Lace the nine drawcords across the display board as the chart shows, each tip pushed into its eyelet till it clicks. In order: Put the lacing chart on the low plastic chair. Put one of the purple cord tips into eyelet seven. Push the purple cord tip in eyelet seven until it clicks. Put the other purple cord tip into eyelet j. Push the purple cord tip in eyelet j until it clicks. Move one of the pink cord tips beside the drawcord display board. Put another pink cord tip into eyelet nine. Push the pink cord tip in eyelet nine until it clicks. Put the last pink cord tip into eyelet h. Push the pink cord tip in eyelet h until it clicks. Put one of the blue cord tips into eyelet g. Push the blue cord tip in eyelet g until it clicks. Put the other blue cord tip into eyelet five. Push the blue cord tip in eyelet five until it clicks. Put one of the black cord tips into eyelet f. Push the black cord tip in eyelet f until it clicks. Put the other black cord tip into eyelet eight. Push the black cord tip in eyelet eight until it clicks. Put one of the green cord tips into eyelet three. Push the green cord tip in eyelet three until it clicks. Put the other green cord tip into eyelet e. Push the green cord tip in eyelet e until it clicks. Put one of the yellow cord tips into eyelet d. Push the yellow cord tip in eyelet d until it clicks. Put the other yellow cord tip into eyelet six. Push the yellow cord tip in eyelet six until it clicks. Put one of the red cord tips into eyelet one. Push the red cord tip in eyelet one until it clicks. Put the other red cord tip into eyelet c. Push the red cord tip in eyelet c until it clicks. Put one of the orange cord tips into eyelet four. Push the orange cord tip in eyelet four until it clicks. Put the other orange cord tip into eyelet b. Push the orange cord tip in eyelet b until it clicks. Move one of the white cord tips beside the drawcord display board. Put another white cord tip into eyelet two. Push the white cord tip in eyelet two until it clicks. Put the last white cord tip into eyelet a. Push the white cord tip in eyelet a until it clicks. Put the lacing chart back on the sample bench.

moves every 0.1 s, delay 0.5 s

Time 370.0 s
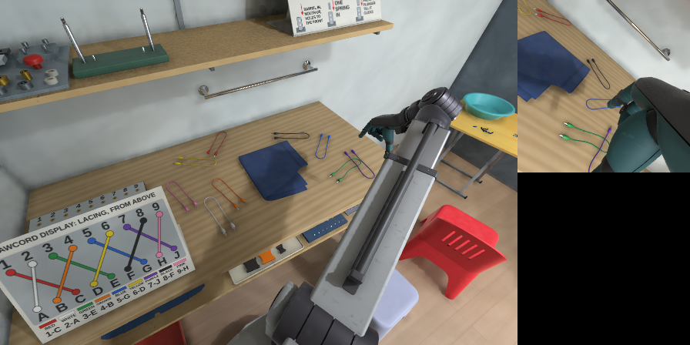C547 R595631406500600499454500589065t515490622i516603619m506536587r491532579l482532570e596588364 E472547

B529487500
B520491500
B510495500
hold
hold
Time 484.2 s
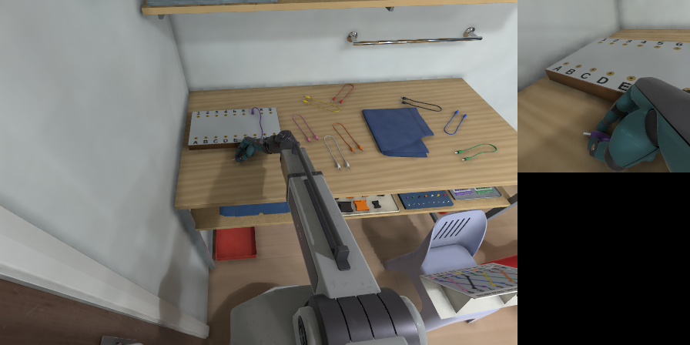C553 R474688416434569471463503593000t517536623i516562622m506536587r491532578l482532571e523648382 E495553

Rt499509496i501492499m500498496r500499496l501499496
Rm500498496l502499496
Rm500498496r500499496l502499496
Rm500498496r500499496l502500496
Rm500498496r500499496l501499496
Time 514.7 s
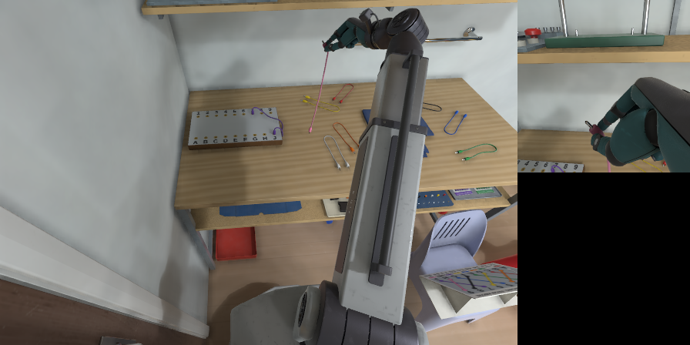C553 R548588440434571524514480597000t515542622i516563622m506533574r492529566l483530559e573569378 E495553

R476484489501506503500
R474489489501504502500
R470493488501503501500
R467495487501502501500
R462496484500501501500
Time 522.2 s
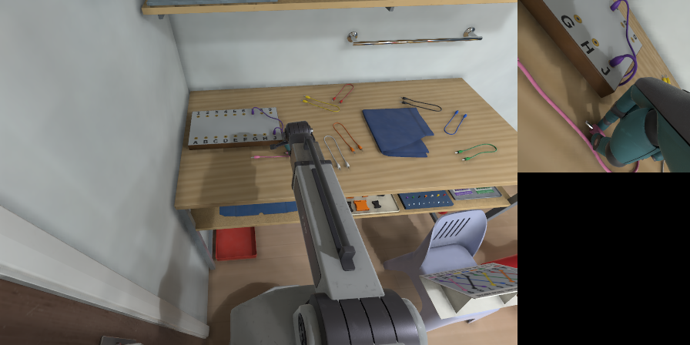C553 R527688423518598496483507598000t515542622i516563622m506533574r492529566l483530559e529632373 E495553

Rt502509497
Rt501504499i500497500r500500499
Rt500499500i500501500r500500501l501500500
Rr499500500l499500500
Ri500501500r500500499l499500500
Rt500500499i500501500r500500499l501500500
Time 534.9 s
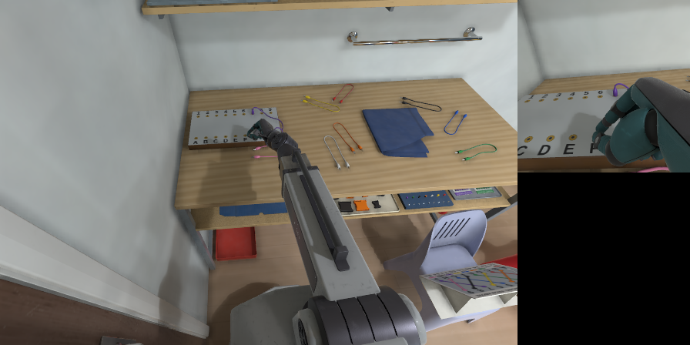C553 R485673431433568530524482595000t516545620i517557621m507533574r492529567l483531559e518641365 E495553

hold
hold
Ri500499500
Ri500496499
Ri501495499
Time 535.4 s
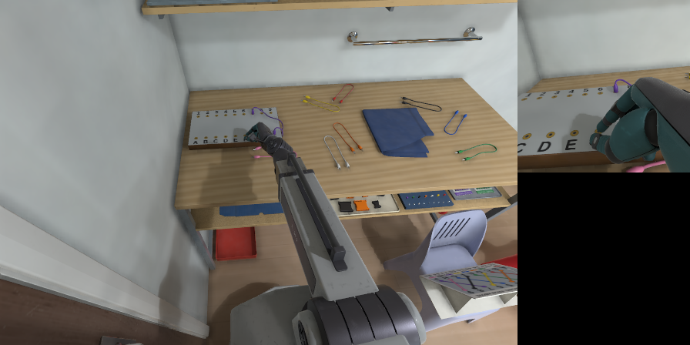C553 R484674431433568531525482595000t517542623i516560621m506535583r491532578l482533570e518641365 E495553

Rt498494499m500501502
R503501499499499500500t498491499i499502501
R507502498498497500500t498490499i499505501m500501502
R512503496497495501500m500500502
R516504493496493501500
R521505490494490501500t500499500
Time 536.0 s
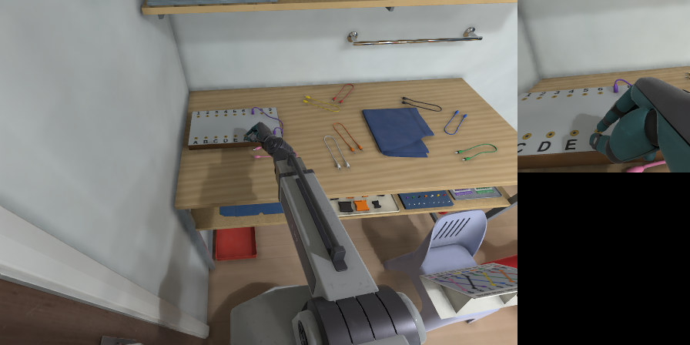C553 R484674431433568531525482595000t517541623i516560622m506536583r491532579l482532570e518641365 E495553

R525506488493488501500
R527506488493488501500
R527506488492488500500
R524506489493489499500
R519505492494491499500
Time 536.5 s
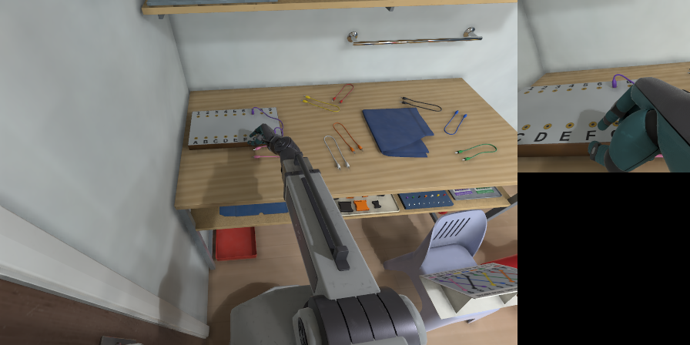C553 R489676428430569521516487598004t515531622i515564622m506536586r491532579l482532570e527641366 E495553

R514504494495493500500
R509503497497495500500
R505501499
R502500500
hold
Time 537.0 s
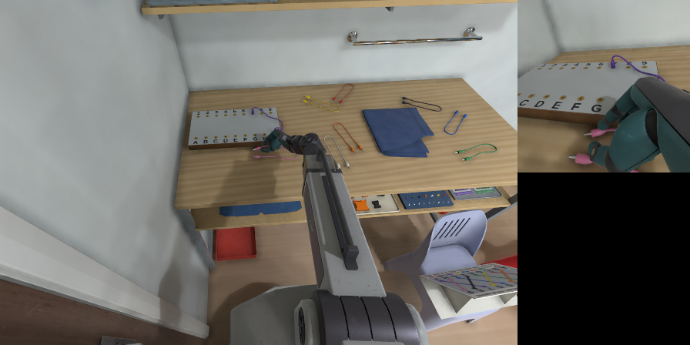C553 R502679420428569497495500600004t515531622i515564623m506536587r491532579l482532570e542641370 E495553

hold
R494503500
R487506500499499499500
R481509499
R479512499500499500500
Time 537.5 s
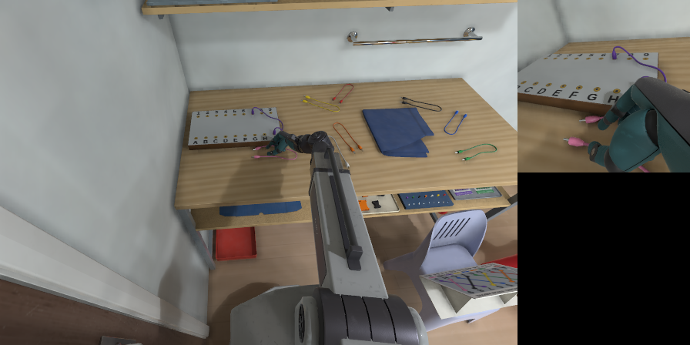C553 R506680418428569490490503599004t515531622i515564623m506536587r491532579l482532570e545641371 E495553

R482513499
R487513500
R492509500
R497506500
R500503500
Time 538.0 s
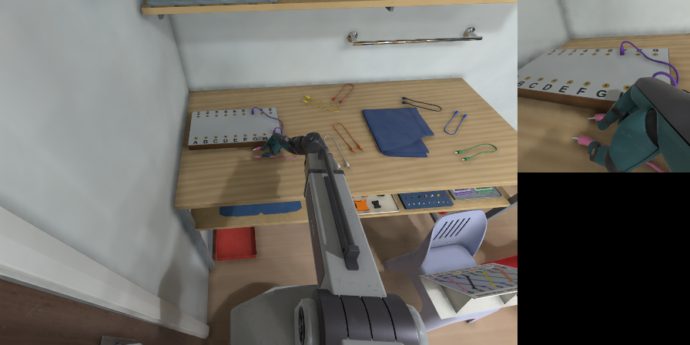C553 R497685417429570489488504599004t515531622i515564623m506536587r491532579l482532570e539644372 E495553

hold
hold
hold
hold
R501501501
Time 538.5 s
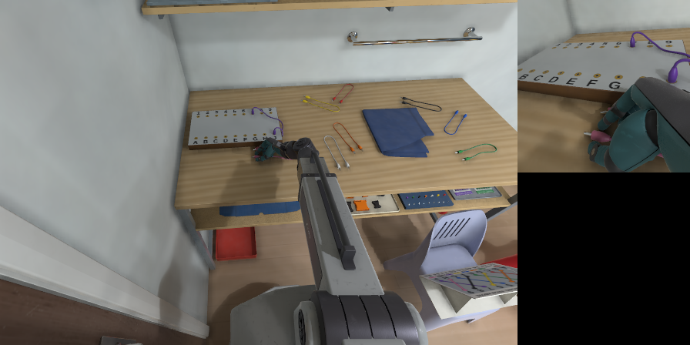C553 R494688417429570489488504599004t515531622i515564623m506536587r491532579l482532570e536647372 E495553

Rt500499500
hold
R500501500
Rt499502500i500498500
R500501501t499504500i501495499
Rt499504500
Rt499505500
Rt499504500i500503501
Rt499504500i499504501
Rt498505500
R500502501t499505500i500498500
Rt498506499i500496499
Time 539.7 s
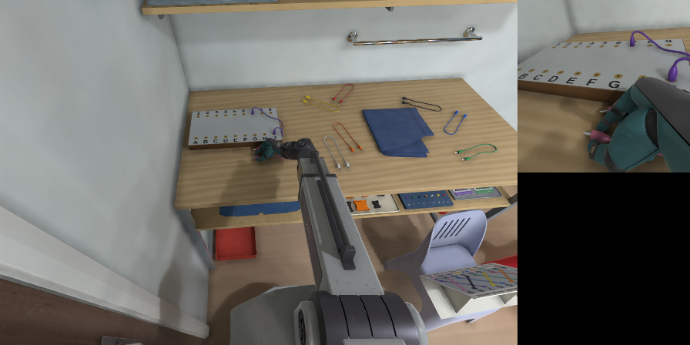C553 R494689417429570489488504599000t516534622i516560622m506536587r491532579l482532570e536648372 E495553

R500501501t498506499i501495499
R500501501t498504498i500497500
Rt499509496i501493499m500499497r500499496l501499498
Rm500498496l501499496
Rm500498496l502499496
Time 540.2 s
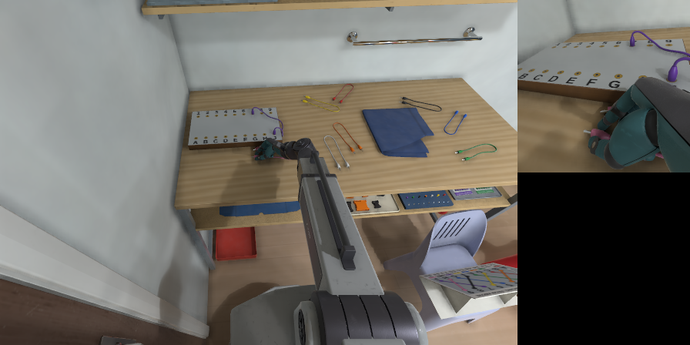C553 R494689417429570489488504599000t517538623i516562622m506536587r491532579l482532570e536648372 E495553

Rm500498496r500499496l502499496
Rm500498496r500499496l501500496
Rm500498496r500499496l501499496
Rm500499496r500499496l501500497
Rm501499496r500499496l501500497
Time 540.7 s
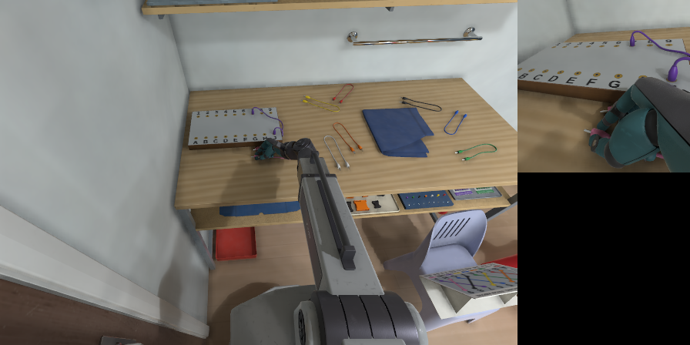C553 R494689417429570489488504599000t517539622i516561622m506535583r491531575l483531566e536648372 E495553

Rm501499496r500499496
Rm500499496r500499496l500500498
hold
Rm500500497r500500497
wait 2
R500500501
R500499501
Rt499507498i501494499m500500499r500501498
R501498500t500505498i501496499m500500501r500501499l500500502
R501497500m500500502r500501500l500500504
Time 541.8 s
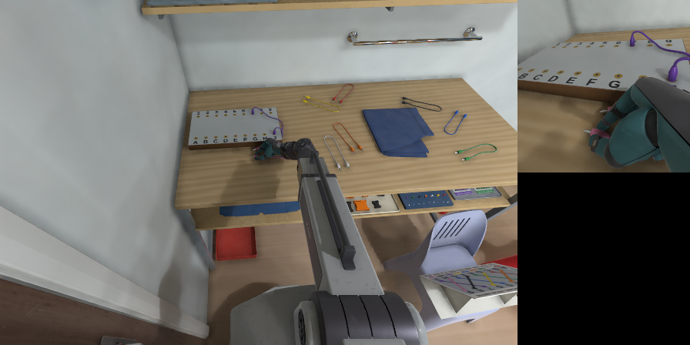C553 R494689417429570489488504599000t517539622i516561622m507533574r492529567l483531558e536648372 E495553

R501496501m500501503r500500501
R500491501m500501503r500500501l501501504
R500485501
R500477501500501500500
R500469502501502500500
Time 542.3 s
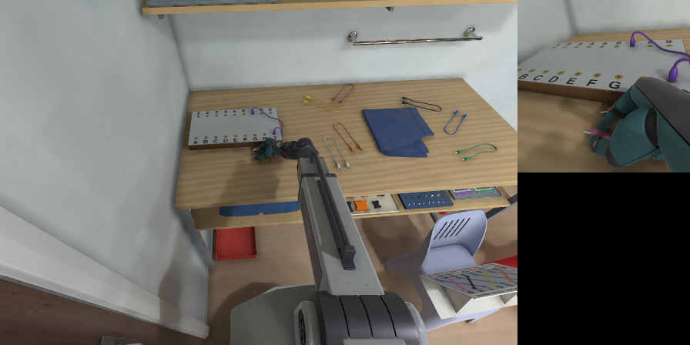C553 R494688417429570489488504599000t516539622i516561622m507533574r492529567l483531559e536647371 E495553

R500460504502503501500
R500454506503504501500
R500452507504505500500
R499452507504506501500
R499452508504507501500t502506498i500496499m500500501r500500499
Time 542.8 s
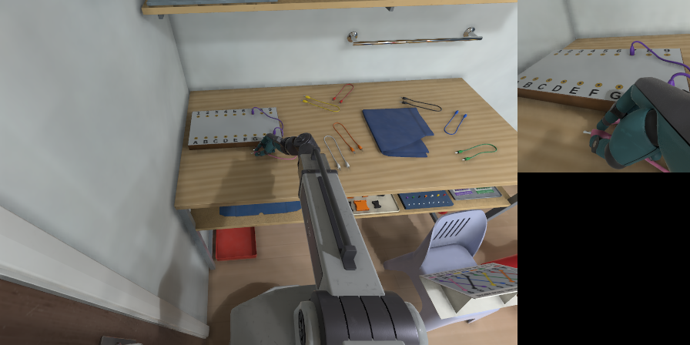C553 R494679417429570490489504599000t516539622i516561622m507534577r492530570l483531562e535638371 E495553

R499451508504507501500t502507498i500495499m500499500
R499451508505506501500t502508498i500494499m500500499r500500498l501500500
R500452508505506500500t501509497i501493498m500499497r500500496l501500499
R500452507504506500500l501500498
R499451506504506500500m500499497r500499496
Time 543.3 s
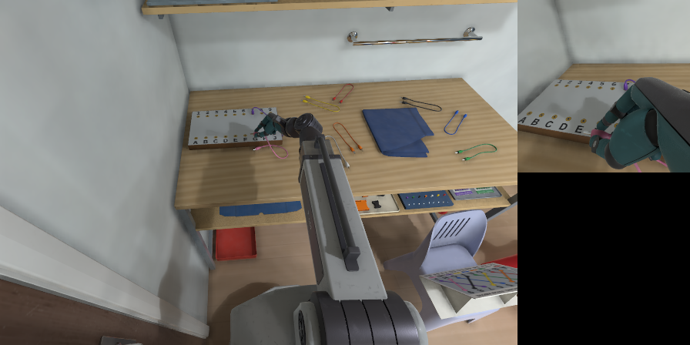C553 R494654421429570501499497600000t516539622i516561622m507534577r492530570l483531562e533618368 E495553

R499451506504506500500t500508497r499500496
R499452506504505501500
R499452505503505501500
R499451503503504500500
R499451501503504500500
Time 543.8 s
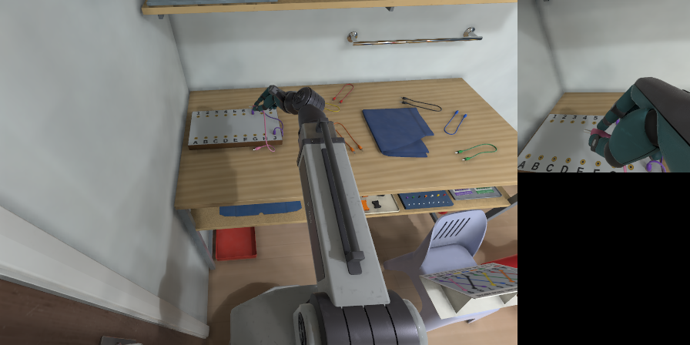C553 R494626425430570515511489599000t518540622i516562622m507533575r492530568l483531560e530598365 E495553

R499453499503504500500
R496456495502503500500
R493461492502502500500
R491473490
R490486488
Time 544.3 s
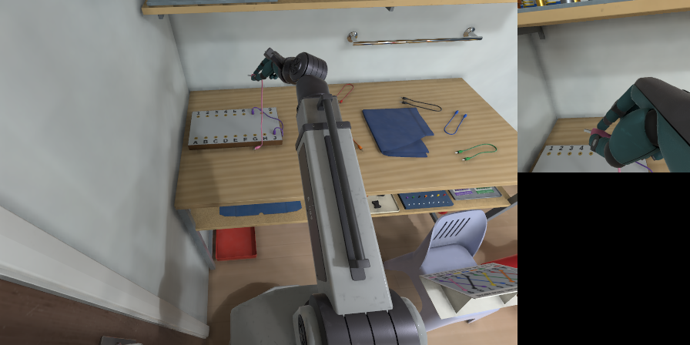C553 R493599428433569526520483597000t517540622i516562622m507533574r492530566l483531559e526577364 E495553

R491495489
R492499490500500500500t501506498i501494499m500500499r500500498
R492500491t500504498i501496499m500500501r499500500l501500502
R492501491m500501502r500500501l501500503
R492501490i500495499m500501504r500500502l500500504
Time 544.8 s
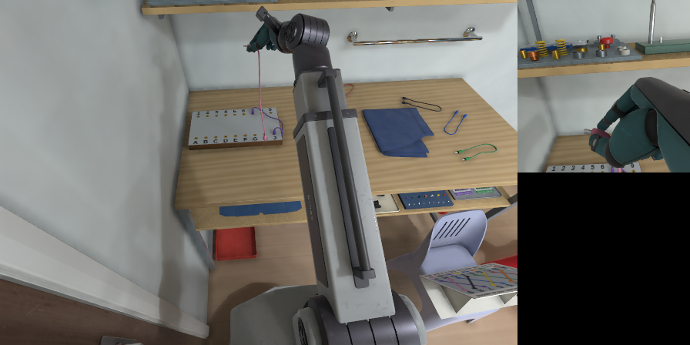C553 R489579424434569531524480595000t517540622i516562622m507533574r492530566l483531559e521564359 E495553

R492500489
R492500491
R495500494
R498500498
hold
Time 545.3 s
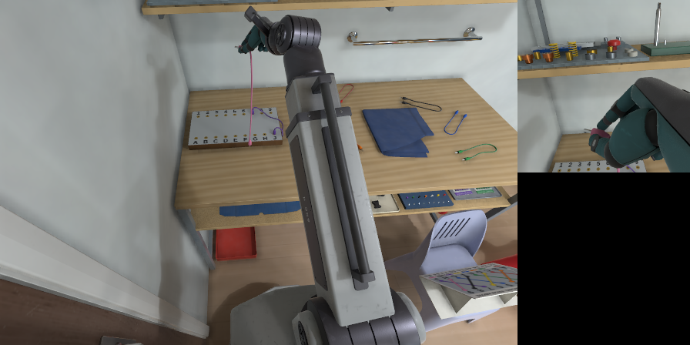C553 R484578418434569532524480595000t517539622i516562622m507533575r492529568l483531560e518564353 E495553

hold
hold
hold
hold
R502500501
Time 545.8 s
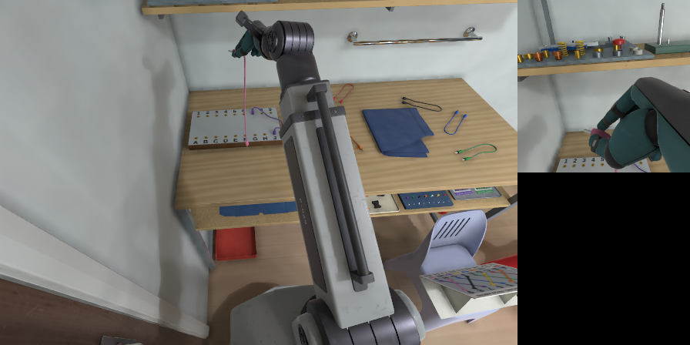C553 R481578414434569532524480595000t517539622i516562622m507534577r492530569l482531562e515564350 E495553

hold
hold
hold
hold
R501507501
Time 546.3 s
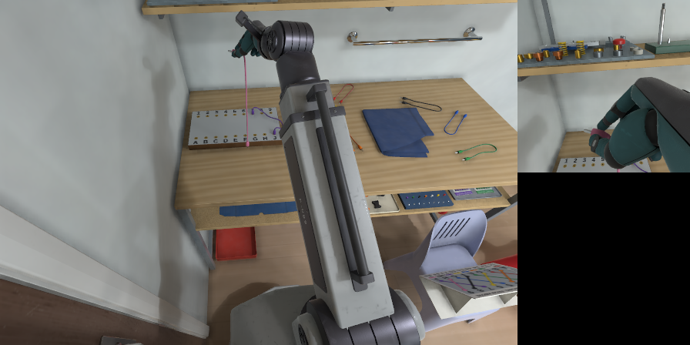C553 R481578414434569531524480595000t517539622i516562622m507534577r492530569l482531562e516564350 E495553

R501514502
R502523502
R504530503
R509537509
R516541515
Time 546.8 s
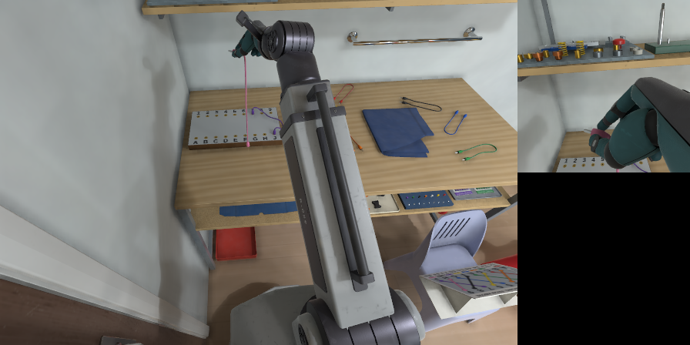C553 R481579414434569531524480595000t517539622i516562622m507534577r492530569l482531562e516565350 E495553

R528538518
R539532517500501500500t500505499i501494499l501500501
R546525514t499506498i501493498m500500499l501500500
R550521510t500507498i501492498m500500498r500500498l501500499
R551521507t500508497m500499497r500500497l501500498
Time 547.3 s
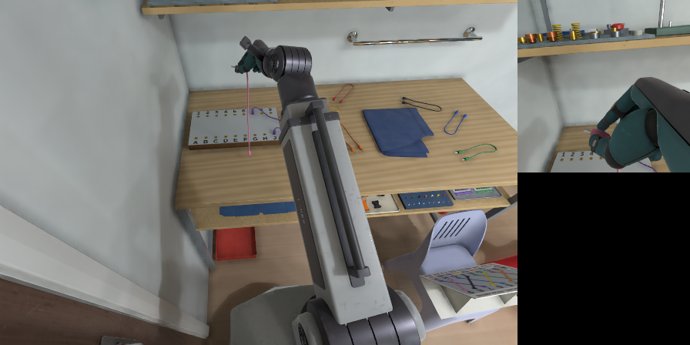C553 R484595416434568531524480595000t517539622i516562622m507534577r492530569l482531562e519580352 E495553

R550522505m500499497r500500496
R548525503
R547526501m500500498r499500497l501500499
R545527498
R544529496499500499500
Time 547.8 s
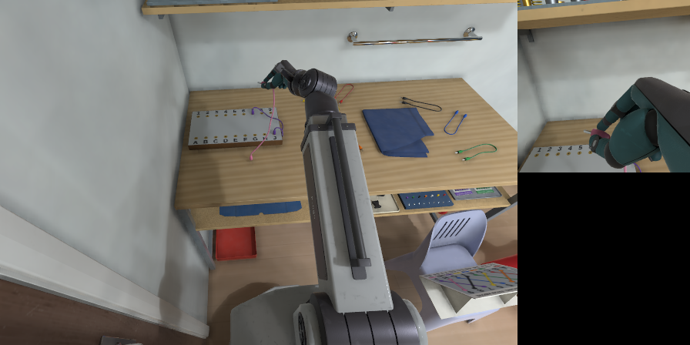C553 R507610423434568532524479595000t517539622i516561622m507534576r492530569l483531561e538591357 E495553

R542530495
R540530494
R538531495499501500500
R536533498
R525537502
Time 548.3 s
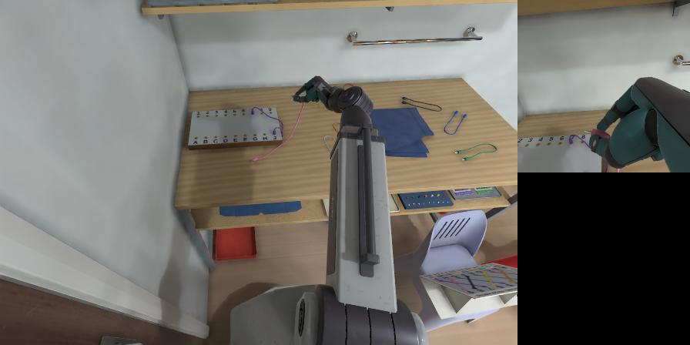C553 R532624423434568532524480595000t517539622i516561622m507533573r492529566l483531559e558603356 E495553

R509539504499500499500
R484532506
R462523508
R452517509
R451515508
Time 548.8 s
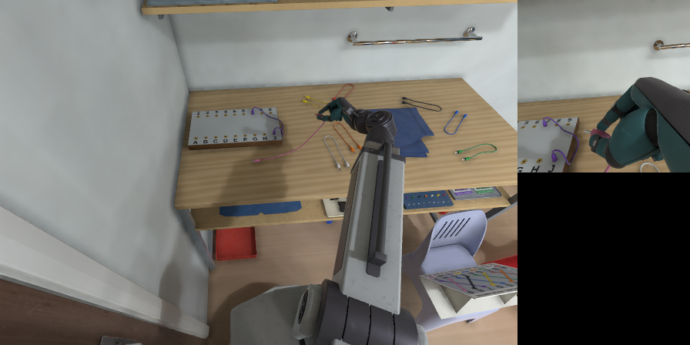C553 R553642421433568531525480595000t517539622i516561622m507533573r492529566l483531559e573617356 E495553

R451513508
R450512509
R450511509
R451511508
R452513508
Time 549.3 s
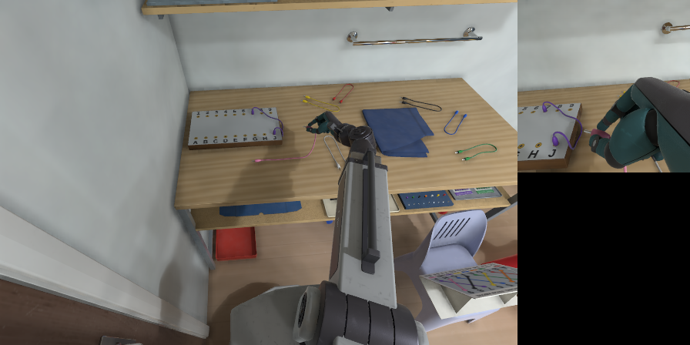C553 R535657425434569531525481595000t517539622i516561622m507533573r492529566l483531559e558627358 E495553

R453515509
R456518508499500501500
R462520507
R474521505500500500500
R485521503
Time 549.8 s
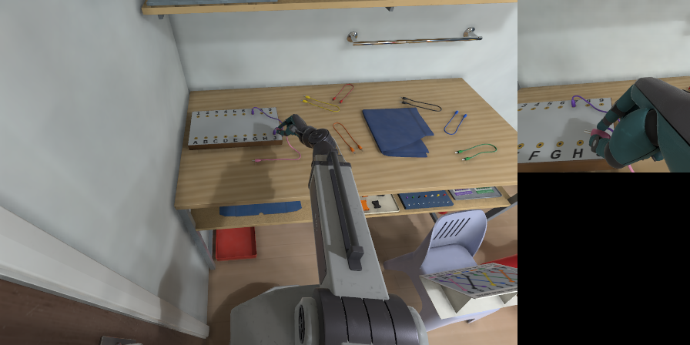C553 R510663428434569531525481595000t517539622i516561622m507533573r492529566l483531559e537633362 E495553

R494517501t501507498i501494499
R499511501t500505498i500496499m500500502r500500501l501500502
R500505501m500500503r500500502l501500503
Rt500504499m500500504r500500503l501501504
R501500500
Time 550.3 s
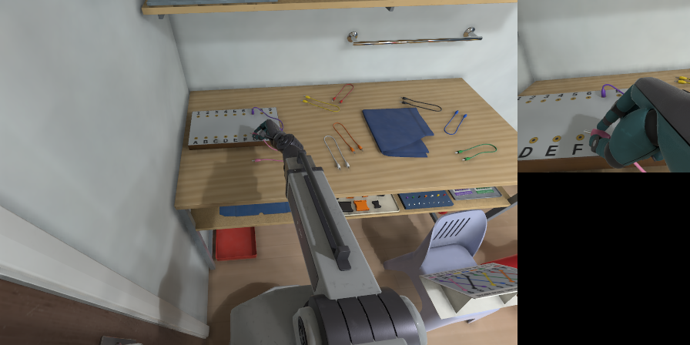C553 R490674432434569530525481595000t517539622i516561622m507533573r492529566l483531559e522642366 E495553

hold
hold
hold
hold
hold
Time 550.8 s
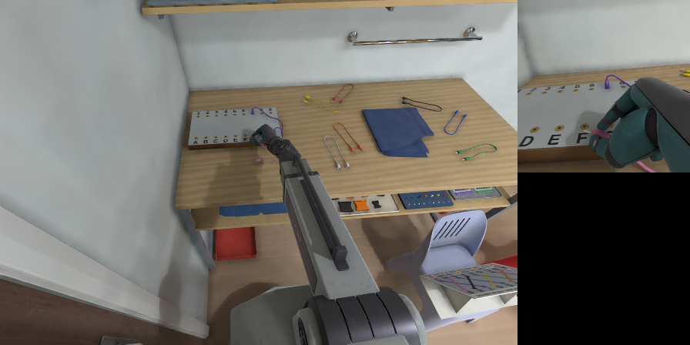C553 R489678432434569531525481595000t517539622i516562622m507533576r492529569l483531561e522644366 E495553

hold
Rm500501502r499500500l501500502
hold
hold
hold
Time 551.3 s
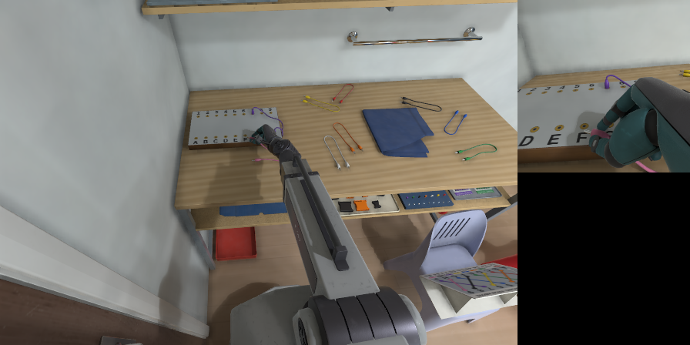C553 R489678432434569531525481595000t517539623i516562622m507533576r492529570l483531562e522644366 E495553

hold
hold
hold
hold
hold
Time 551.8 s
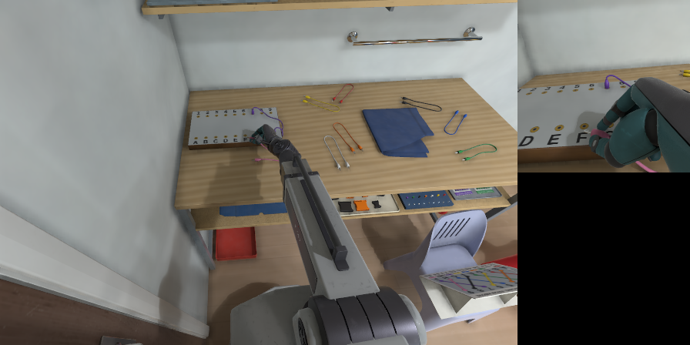C553 R489678432434569531525481595000t517539623i516562622m507534578r492529571l483531563e522644366 E495553

hold
hold
Rt501506498r500500499
hold
R501502501
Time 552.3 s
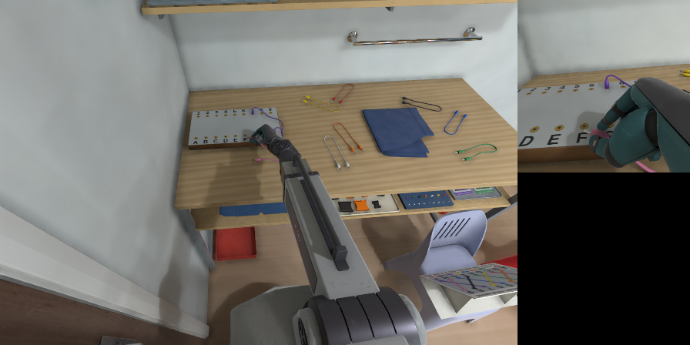C553 R489678432434569531525481595000t517539623i516562622m507534578r492529571l483531563e522644366 E495553

R501507501
R501510502
R501509502
R501507502
R501505502
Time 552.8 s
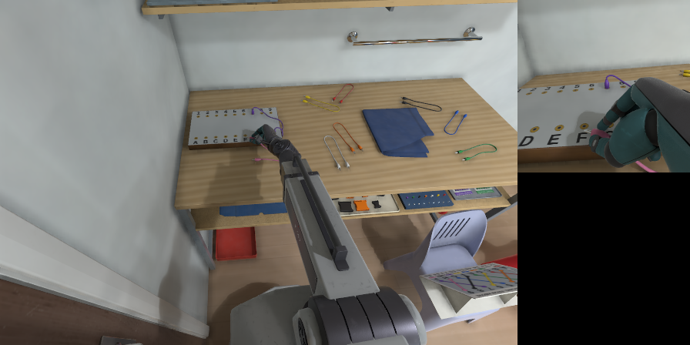C553 R489678432434569531525481595000t517539622i516562622m507534578r492529571l483531563e522644366 E495553

R500506501t498504498i500496499
R500505501500500500500t497503499
hold
Rm500500501
Rr500501500
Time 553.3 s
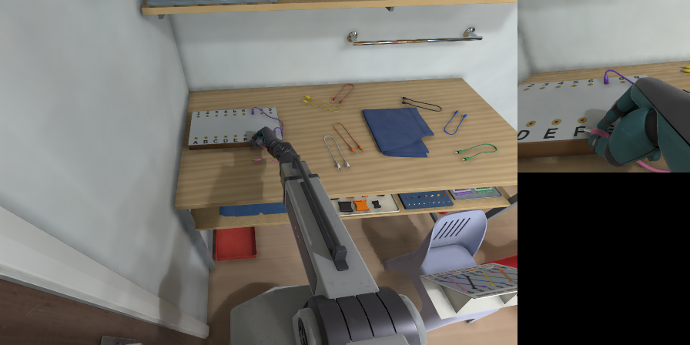C553 R490682432434568531525481595000t519540622i516563622m507534578r492529571l483531563e522648367 E495553

Rt498507498i501492499
R500502501t499511495i502487497m500499498r500500497l501500499
R500501501t499512495m500499496r500499496l501500497
R500499501i502486496m500499496l501500496
R500495501i502487497m500499496r500499496l501500497
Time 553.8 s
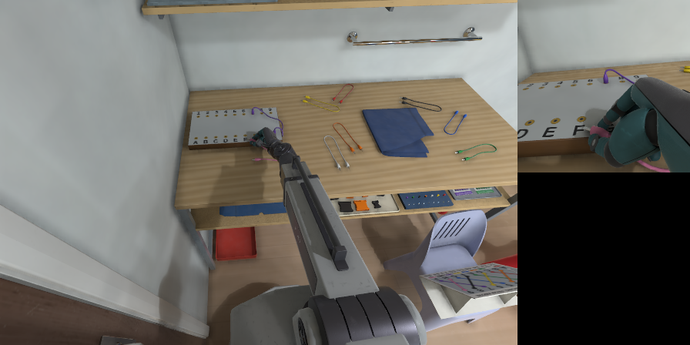C553 R490682433434568531525481595000t518539622i516563622m507534578r492530571l483531563e522648367 E495553

R500489501t499508497i501491498m500499496r500500496l501500497
R501483502t500505498i501494499l501500499
R502477504499499497500m500500499r499501499l501500501
R502473508497497494500t501507498i501495499m500500502r499500501l501500503
R503477513496495491500m500501503
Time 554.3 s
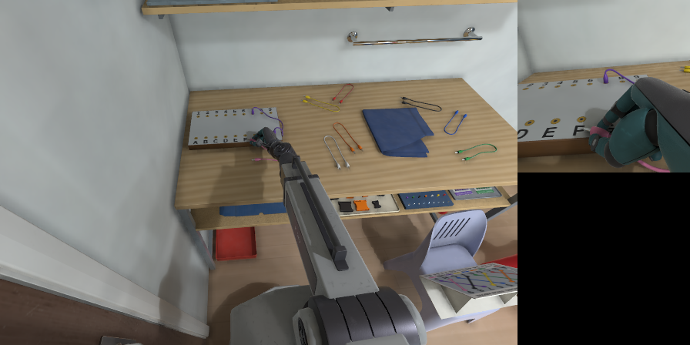C553 R490682432434568531525481595000t517540622i516562622m507533575r492529568l483531560e522647367 E495553

R505483516496494488500t501509497i501494499
R506488517496493486500t501507497i500495499
R506492517496493486500m500500501l501500502
R505494517496494486500m500500501r500501500
R505494517496493486500
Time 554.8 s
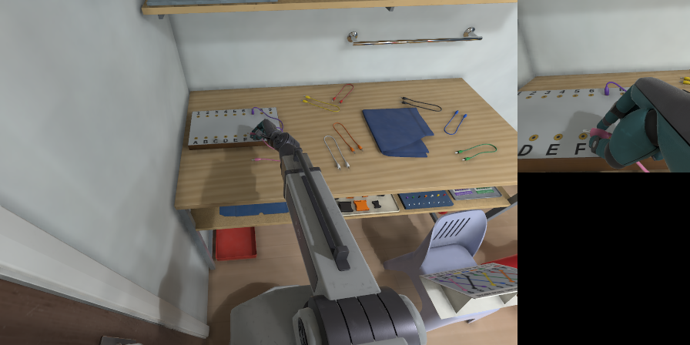C553 R490671435438574527521482596000t516538623i516561622m507533573r492529567l483531559e522634372 E495553

R506495517497493485500
R506496517498493485500
R505497517498492485500
R504497517499492485500
R504498516500492485500
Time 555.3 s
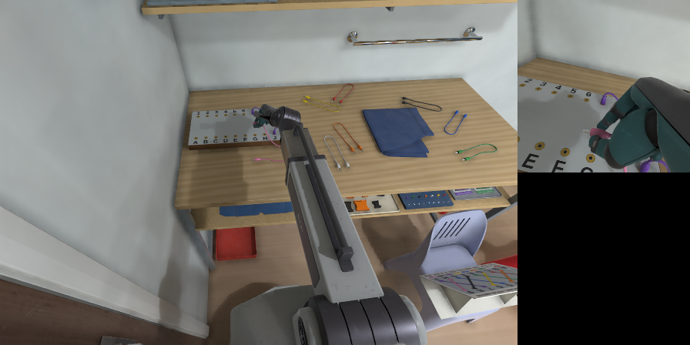C553 R494666444459590512502487599000t517538622i516561622m507533576r492530569l483530561e521623386 E495553

R504498516500492484500t501507498
R505498516500492484500
R505499516501492484500
R505499516502492485500m500500501
R505499516502491485500t501509497i501494499
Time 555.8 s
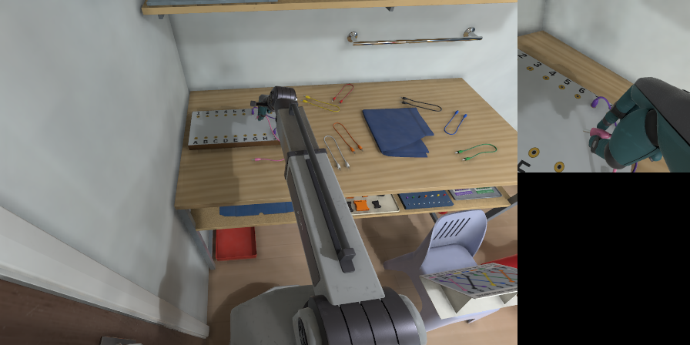C553 R497664452483598506486492599000t517538622i516561622m507533576r492530569l483530561e517617399 E495553

R505499516503491484500t501510496i501493498m500500499r500500498l501501500
R505499515504491484500t501511496i501492498m500500497r500500496l501501499
R505499515504491485500t501512496i501490498m500499496l500500498
R505499515505490485500t502512495i502488497m500499496r499500496l500500497
R506499515505490485500i502487497m500499497r499499496
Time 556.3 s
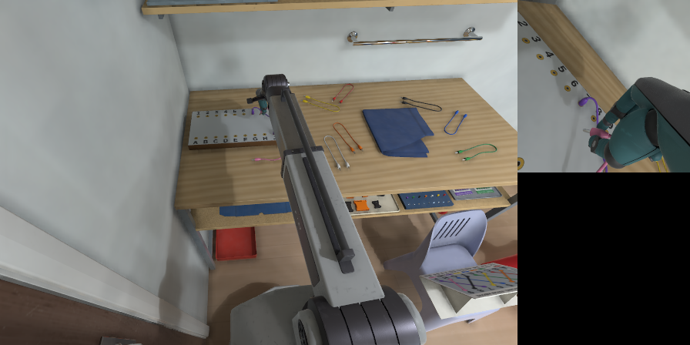C553 R501664461511599507469497595000t517538622i516561622m507533576r492530569l483530561e511614408 E495553

R506499515506490485500m500500497
R506500514506490486500t501512495
R506503513506491486500
R505510513507491487500
R504518511506492490500t500511496i501491498l501500500
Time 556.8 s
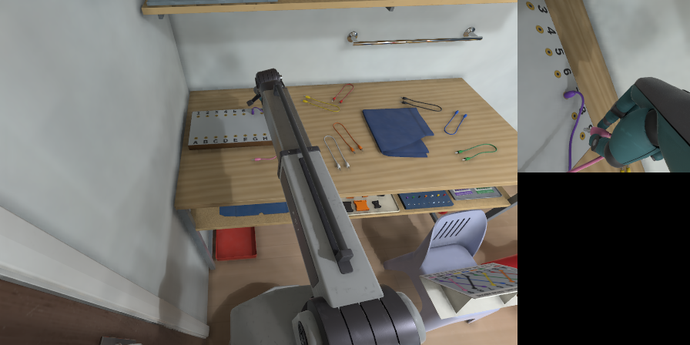C553 R504663470537591519452502587000t517540622i516562622m507533572r492530566l483531558e507615413 E495553

R503524506504495494500t500510496i501493498
R502524503502498497500t498508498i501495499m500500501l501500501
R501519501m500500503r500501501l501500503
R501511500m500500504r500501502l501500504
R501505500m500500504r500500503l501500504
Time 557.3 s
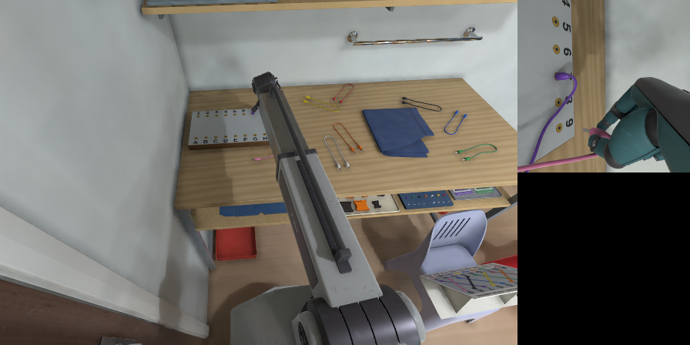C553 R507665478554575537438507578000t518539622i516561622m507533570r492529564l482531557e505623415 E495553

hold
R501500500m500501503l501501503
hold
hold
hold
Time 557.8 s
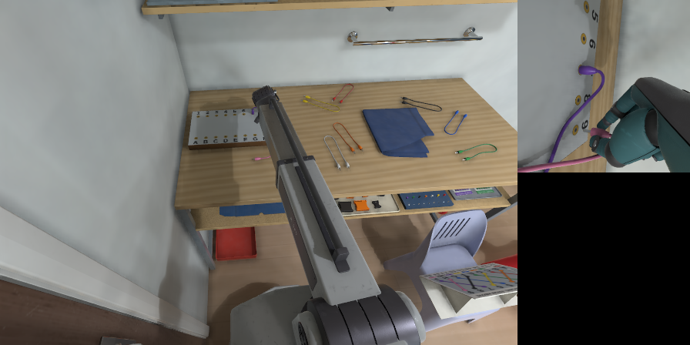C553 R508675479556572540436508576000t516539623i516562622m507533573r492530566l482531559e505631415 E495553

hold
R500500500
hold
hold
hold
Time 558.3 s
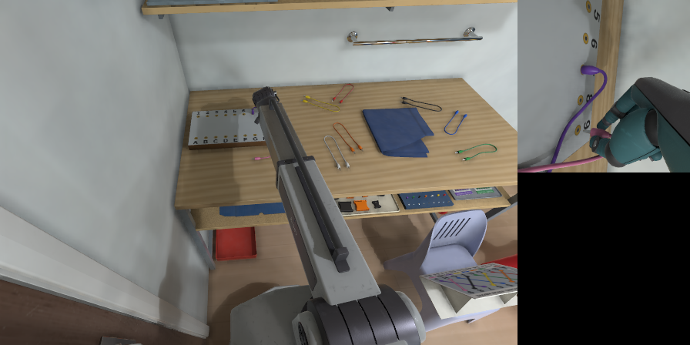C553 R508675479556572540436507576000t515539623i516562622m507534575r492529568l483531561e505631415 E495553

hold
hold
hold
hold
hold
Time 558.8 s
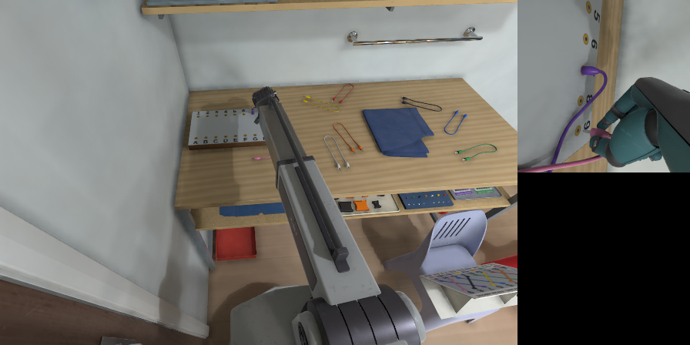C553 R508675479556572540436507576000t515539623i516562622m507534575r492529568l483531561e505631415 E495553

hold
hold
hold
hold
hold
